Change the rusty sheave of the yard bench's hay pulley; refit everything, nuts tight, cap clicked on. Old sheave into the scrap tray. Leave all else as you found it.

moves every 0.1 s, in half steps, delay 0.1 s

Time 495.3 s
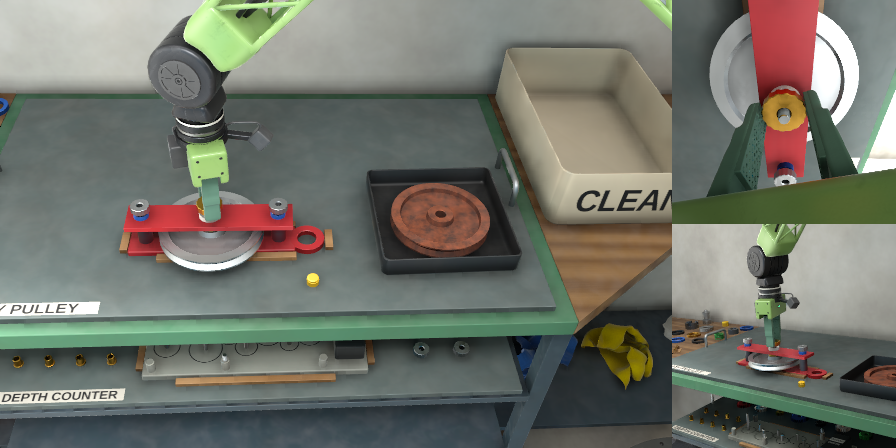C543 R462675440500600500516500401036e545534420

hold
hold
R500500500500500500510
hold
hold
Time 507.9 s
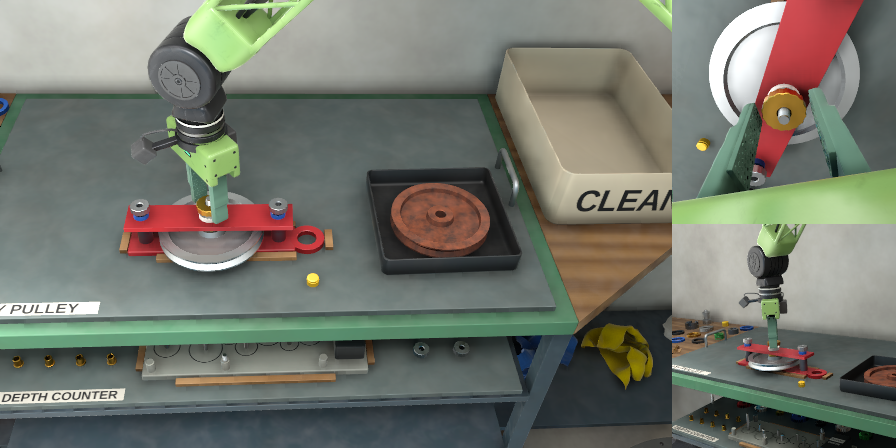C543 R462675440500600500426500567046e545535420

R500500500500418500500
R500500500500418500500
R500500500500416500500
R500500500501416502500
R500500500501416502500
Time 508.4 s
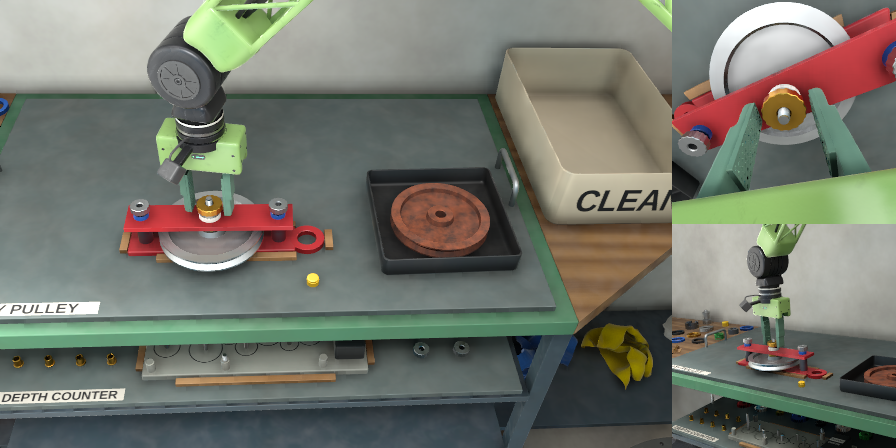C543 R461675440500600500400500495046e545534420

R502500499500418500500
R500500500500418500500
R500500500500416500500
R500500500500416500500
R500500500500422500500
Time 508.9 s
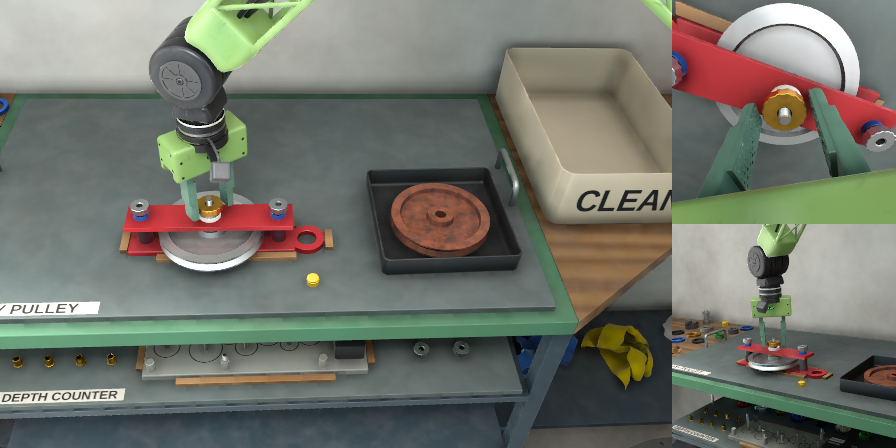C543 R462675440500600500432500426046e545534420

R500500500500452500500
hold
R500500500500498500500
R500500500500500500460
R500500500500500500460
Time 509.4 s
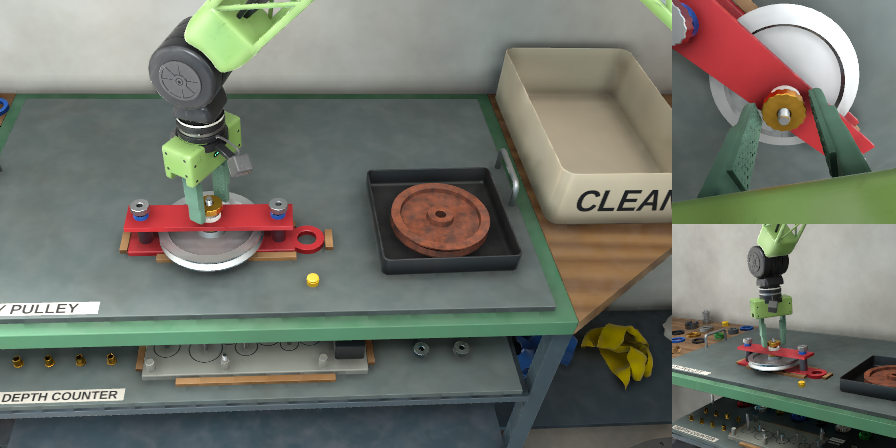C543 R462675440500600500450500413043e545534420

R500500500500500500460
R500500500500500500490
R500500500500500500490
R500500500500500500490
R500500500500506500500
